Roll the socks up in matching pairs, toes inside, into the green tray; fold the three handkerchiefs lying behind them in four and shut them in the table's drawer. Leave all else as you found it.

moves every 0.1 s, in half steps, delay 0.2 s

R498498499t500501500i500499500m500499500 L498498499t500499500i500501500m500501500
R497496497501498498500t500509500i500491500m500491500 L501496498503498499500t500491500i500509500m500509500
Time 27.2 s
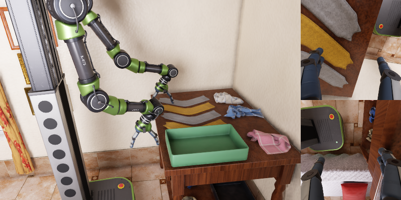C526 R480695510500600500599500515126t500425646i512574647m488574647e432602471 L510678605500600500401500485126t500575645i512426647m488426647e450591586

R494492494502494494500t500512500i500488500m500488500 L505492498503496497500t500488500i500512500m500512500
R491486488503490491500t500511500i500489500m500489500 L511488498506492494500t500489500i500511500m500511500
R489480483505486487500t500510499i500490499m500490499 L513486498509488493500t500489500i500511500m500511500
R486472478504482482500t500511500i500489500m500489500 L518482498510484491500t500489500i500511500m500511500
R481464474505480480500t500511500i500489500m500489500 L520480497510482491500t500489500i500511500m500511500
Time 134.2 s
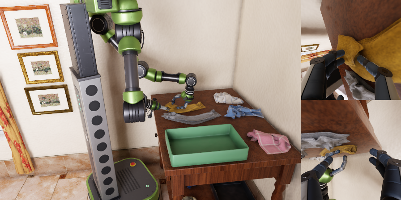C526 R507680588541556572413500550090t500446645i512553647m488553647e473623475 L536687610438571535561571465029t500524646i512477647m488478646e476618613

L489500505
L483500508
L479500509
L478500511
L478500511t500501500
L478498511
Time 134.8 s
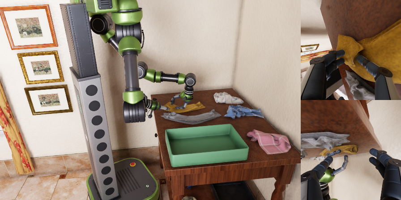C526 R507680588541556572413500550090t500446645i512553647m488553647e473623475 L534688611438571535561571465029t500524645i512477647m488478646e474620613

L476498511
L478498511
hold
L489498507
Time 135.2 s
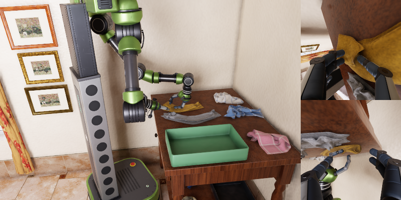C526 R507680588541556572413500550090t500446645i512553647m488553647e473623475 L531687612438571535561571465030t500524645i512477647m488478646e471622614

hold
hold
hold
L496494502500500498500t500503500i500498500m500497500
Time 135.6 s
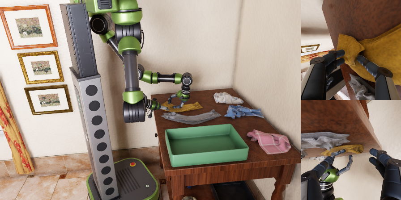C526 R507680588541556572413500550090t500446645i512553647m488553647e473623475 L529687613438571535561571465030t500524645i512477647m488478646e468623615

L492490503498500496500t500505500i500496500m500495500
L485490506497500492500t500505500m500496500
L478492511495500489500t500505500i500496500m500496500
L474494515495500489500t500502500i500497500
L470496516495500489500t500502500i500497500m500497500
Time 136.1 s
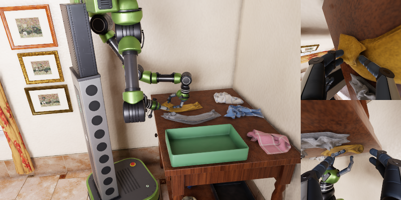C526 R507680588541556572413500550090t500446645i512553647m488553647e473623475 L529686614440572535562570465037t500528645i512474647m488474646e466625615

L470496516495500491500
L470496516495500491500t500502500i500498500m500498500
L472496517t500501500i500498500m500498500
L472498515497500496500
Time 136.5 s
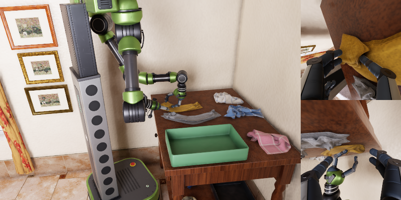C526 R507680588541556572413500550090t500446645i512553647m488553647e473623475 L525686616444576532566565463043t500531645i512471647m488471646e459629617

L481498510
L487498506
hold
hold
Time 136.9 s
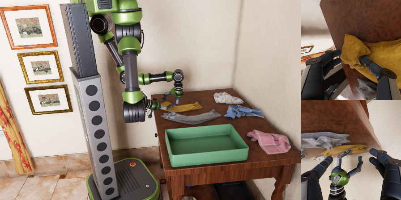C526 R507680588541556572413500550090t500446645i512553647m488553647e473623475 L521686618446578531568562461046t500532645i512469647m488469646e453631619

hold
L496500502495498491500i500501500
L494500503492498485500t500495499i500505499m500504499
L487500506488500480500t500497500i500504500m500503500
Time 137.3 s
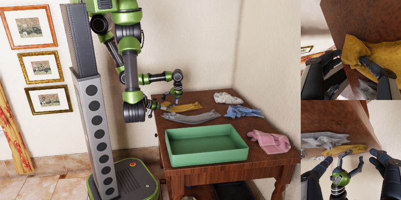C526 R507680588541556572413500550090t500446645i512553647m488553647e473623475 L521685618446579531568562461046t500532645i512469647m488469646e453631619

L483500508487500478500t500493499i500506499m500505500
L478502511487500476500t500484496i500512497m500513498
L476504513487500476500t500498500i500502500m500502500
L474504515489500478500t500503502i500498501
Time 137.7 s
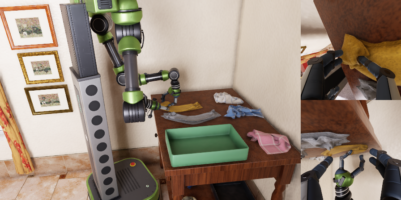C526 R507680588541556572413500550090t500446645i512553647m488553647e473623475 L519686619454585525574552458036t500527645i512474646m488473646e447633621

L472504515490500481500t500508502
L472504515490500483500t500504501
L472504515492500485500
L479504509493500489500i500499500
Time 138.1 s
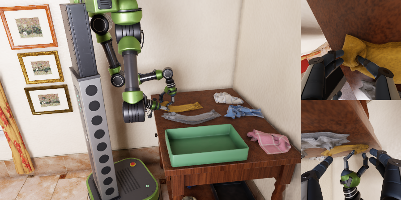C526 R507680588541556572413500550090t500446645i512553647m488553647e473623475 L516687621465591520580541455034t500526645i512475646m488475646e437636622

R498500500
hold
hold
hold
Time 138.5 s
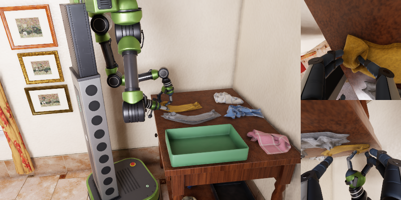C526 R507680588541556572413500550090t500446645i512553647m488553647e473623475 L513687622470594517582534454036t500527645i512474647m488474646e430637623

hold
L496496502494500487500t500503500i500498500m500497500
L496494503487500476500t500506500i500496500m500495500
L494492503484500470500t500507500i500495500m500495500
L496490503485500472500t500504500i500496500m500496500
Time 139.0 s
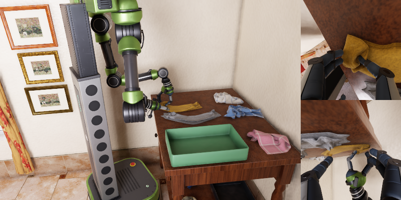C526 R507680588541556572413500550090t500446645i512553647m488553647e473623475 L513687622472595515583532453038t500528645i512473647m488473646e429637623

L496492502489500478500t500504500i500494500m500495500
L498494502492500485500t500503500m500495500
L498498502493500489500t500506500i500493500m500493500
L500500500495500489500t500504500i500496500m500496500
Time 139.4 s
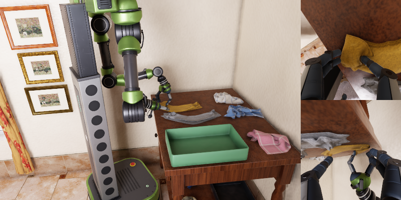C526 R507680588541556572413500550090t500446645i512553647m488553647e473623475 L513686623486599508586516452050t500534645i512468647m488468646e420637623

L498502500495500491500t500507500i500493500m500493500
L498504500495500491500t500504500i500496500m500496500
L498504500495500491500t500506500i500493500m500493500
L498506502495500491500t500503500i500496500m500496500
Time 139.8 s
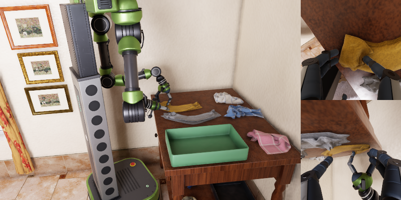C526 R507680588541556572413500550090t500446645i512553647m488553647e473623475 L513686623491600505587510451062t500541645i512461647m488461646e417637623

L498510502495500491500t500506500i500494500m500494500
L496514502495500491500t500504500
L496516502493500489500t500504500i500496500m500496500
L494516501494500487500
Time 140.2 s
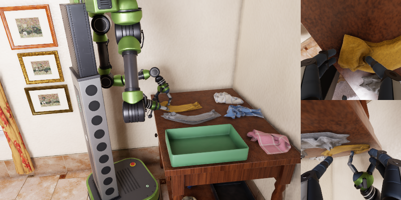C526 R507680588541556572413500550090t500446645i512553647m488553647e473623475 L513688623496600502587505451073t500546646i512455647m488455646e415637623

L494514503492500485500
L494512503492500485500
L496508502
hold
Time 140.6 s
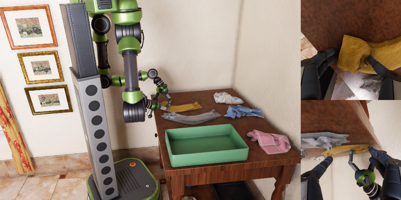C526 R507680588541556572413500550090t500446645i512553647m488553647e473623475 L513690623502600498587497451079t500548646i512453647m488453646e411637622

L498502500
hold
hold
hold
hold
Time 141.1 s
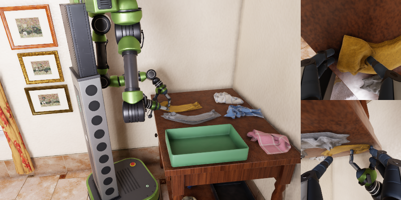C526 R507680588541556572413500550090t500446645i512553647m488553647e473623475 L512691623506600496587493451079t500549646i512453647m488453646e408636622

hold
L500500498
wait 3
L498500502t500497500i500503500m500503500
L496500503t500494500i500505500m500505500
L495500505502502500500t500483499i500513500m500514500
L493500505t500478497i500517499m500517499
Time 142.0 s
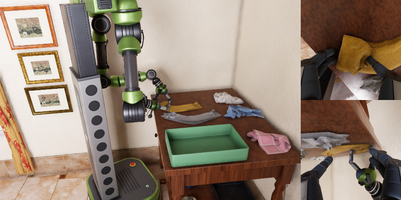C526 R507680588541556572413500550090t500446645i512553647m488553647e473623475 L513691623506600496587493451077t500547646i512453647m488454646e408637622

Lt500471493i500524496m500524496
L494498503500500500500t500504501i500501500m500499500
L494498503i500494501
L494498503t500512503i500494502m500493502
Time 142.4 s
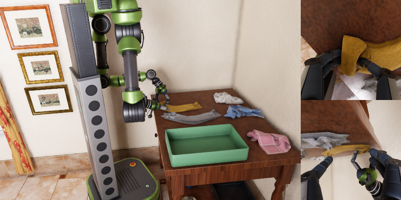C526 R507680588541556572413500550090t500446645i512553647m488553647e473623475 L512691624506600497587494450031t500522642i512473645m488474644e408636622

L494498503t500504501i500498501m500498501
L494498503t500497500i500503500m500503500
L494500503t500490498i500507499m500507499
L494500503t500479495i500516497m500515497
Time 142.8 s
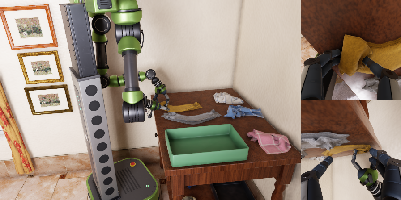C526 R507680588541556572413500550090t500446645i512553647m488553647e473623475 L511691624506600497587494450052t500535645i512466647m488466646e407636622

L494500503t500469489i500524493m500524494
L494498503t500472488i500524492m500524493
L494498503t500483493i500516495m500517495
Lt500495500i500508499m500507499
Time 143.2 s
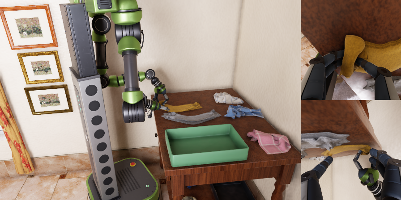C526 R507680588541556572413500550090t500446645i512553647m488553647e473623475 L510691625506600497587494451009t500510639i512485643m488484643e407636621

L496500502t500502504i500503501m500502501
Lt500504505i500501502m500499502
Lt500505504i500500502
Lm500498501
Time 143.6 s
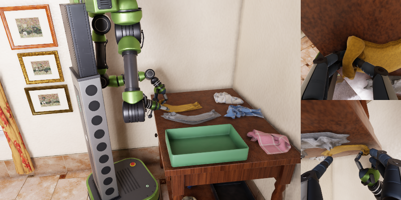C526 R507680588541556572413500550090t500446645i512553647m488553647e473623475 L510691625506600497587493450005t500509640i512487644m488487643e406636621

Lm500499501
Lt500502501i500499500
Lt500502501m500499501
Li500499501
Lt500502501i500499501m500499501
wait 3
L498498500t500498499i500502499m500502499
Lt500488495i500510496m500510496
L498496500t500478489i500518492m500518492
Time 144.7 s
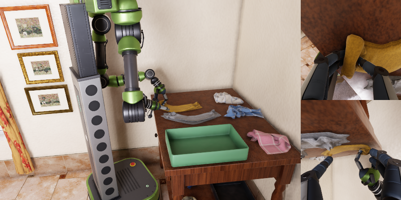C526 R507680588541556572413500550090t500446645i512553647m488553647e473623475 L510691625506600497587494450014t500516645i512485647m488484646e406636621

Lt500474485i500522490m500522490
hold
hold
hold
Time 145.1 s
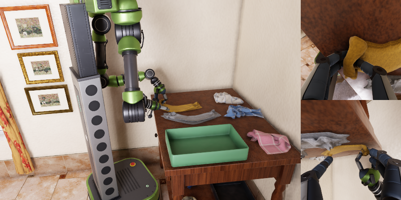C526 R507680588541556572413500550090t500446645i512553647m488553647e473623475 L509691625506600497587494450000t500508641i512491644m488491644e406636621

hold
L500496500503500506500
L502494498506500513500
L504492498513500524500
L504492497516500530500
L506492497520500535500
